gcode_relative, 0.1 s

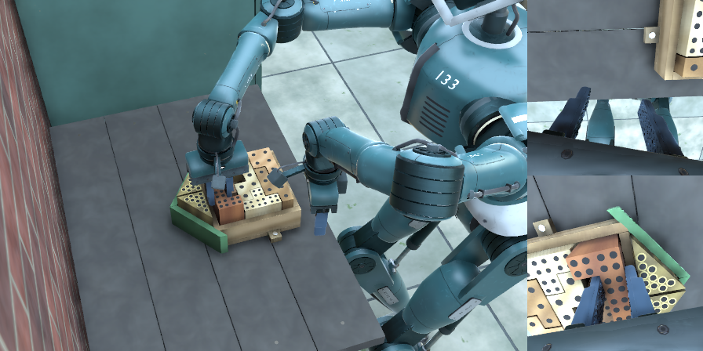R 523 21 95, -1 -1 -100, 99 17 -1, 24. L 347 119 118, 0 -1 -100, -10 -99 1, 56. Base. Camera 588 954 1147, -11 -68 -73, -99 16 0

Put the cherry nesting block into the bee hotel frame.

T1 G91 G1 X0.2 Y0.0 Z-5.3 A0.0 B0.0 C0.0 S1.3
